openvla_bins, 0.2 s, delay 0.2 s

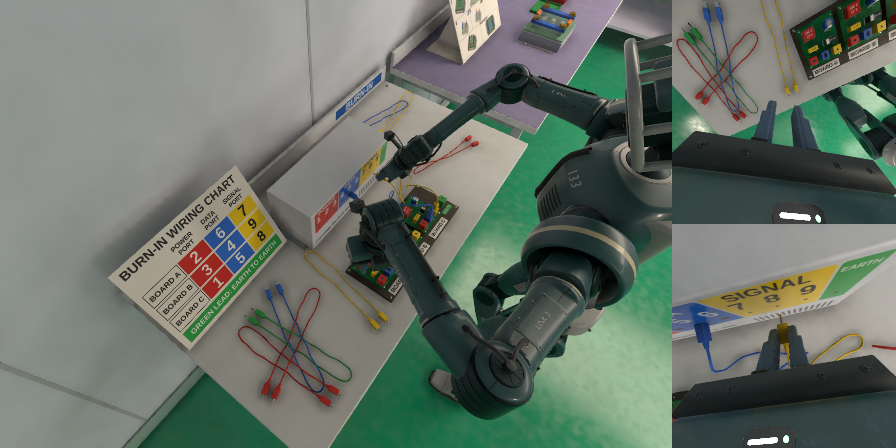R 150 -159 1263, -40 25 88, 60 -66 46, 13. L 77 94 864, -3 50 86, 97 -19 15, 22. Base. Camera 1055, 1 -57 -82

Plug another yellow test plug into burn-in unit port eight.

125 126 129 127 129 128 0 128 128 128 128 128 128 52 128 128 128
